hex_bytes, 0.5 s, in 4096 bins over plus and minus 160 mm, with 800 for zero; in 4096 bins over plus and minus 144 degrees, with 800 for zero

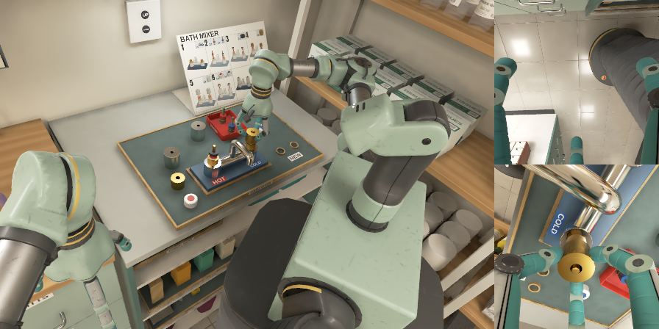R 115 681 848, 0 100 0, -59 0 81, 36, tips 0 -26 146, 22 13 146, -23 13 146. L -175 548 251, 0 100 0, 42 0 91, 142, tips 0 82 147, 71 -41 147, -71 -41 147. Base. Camera 818, 10 69 71, 99 -14 0

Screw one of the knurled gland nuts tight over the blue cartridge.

7FB80587C800800800DA1800800800800800800800800800800800800800800800000800800800800800800800800800800800800
